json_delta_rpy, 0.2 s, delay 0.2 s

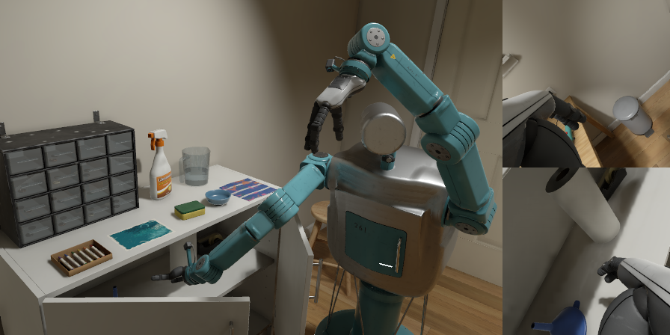R 626 -512 195, 63 -71 -32, -73 -39 -57, 96, tips 15 -36 107, 21 130 107, 4 130 108. L 554 1 770, 0 0 -100, -100 0 0, 96, tips 15 12 123, 21 -106 124, 4 -106 125. Camera 1243 384 975, -72 -61 -34, -66 75 5

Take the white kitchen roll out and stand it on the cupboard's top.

{"right": {"position": {"x": -46.0, "y": -10.3, "z": -6.6}, "rotation": {"roll": -3.4, "pitch": 5.9, "yaw": -5.1}}}
